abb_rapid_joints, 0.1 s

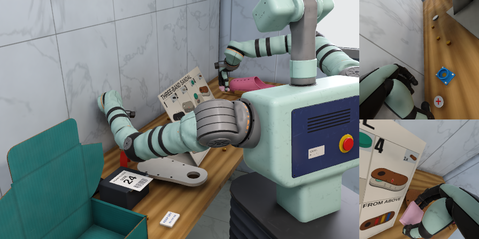R joints 106 47 -94 75 -129 76 -128, 671 -147 196, 0 0 -100, 97 -24 0, 41, tips 12 11 104, 20 65 105, 5 64 105. L joints 56 35 -5 58 72 -84 2, 677 325 67, 0 0 -100, -92 39 0, 25, tips 13 -14 91, 13 -65 92, 5 -37 62. Torso joints 219. Base. Camera -615 648 695, 84 -38 -40, -42 -91 -2
T_ROB_R: MoveAbsJ [106.5,46.5,-93.9,75.4,-129.4,75.9,-127.8], vmax, fine, tool0;
T_ROB_R: g_MoveTo 41.1;
T_ROB_R: Set_thumb [12.4,10.7,104.5];
T_ROB_R: Set_index [19.9,64.6,105.1];
T_ROB_R: Set_middle [5.2,64.3,105.5];
T_ROB_L: MoveAbsJ [55.5,35.2,-4.8,58.2,71.9,-84.2,2.4], vmax, fine, tool0;
T_ROB_L: g_MoveTo 24.5;
T_ROB_L: Set_thumb [13.2,-13.9,90.8];
T_ROB_L: Set_index [13.2,-65.1,91.6];
T_ROB_L: Set_middle [4.7,-36.9,62.0];
Set_torso [218.9];
Set_base [0.0,0.0,0.0];

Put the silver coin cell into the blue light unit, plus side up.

T_ROB_R: g_MoveTo 26.5;
T_ROB_R: Set_thumb [12.3,20.7,103.5];
T_ROB_R: Set_index [19.1,60.8,105.1];
T_ROB_R: Set_middle [5.2,58.1,104.0];
T_ROB_L: MoveAbsJ [55.4,34.8,-4.7,55.4,72.1,-82.1,-1.7], vmax, fine, tool0;
T_ROB_L: g_MoveTo 24.6;
T_ROB_L: Set_thumb [13.2,-14.5,90.5];
T_ROB_L: Set_index [13.2,-65.3,91.6];
T_ROB_L: Set_middle [4.7,-36.9,61.9];
Set_base [0.1,-0.1,0.0];
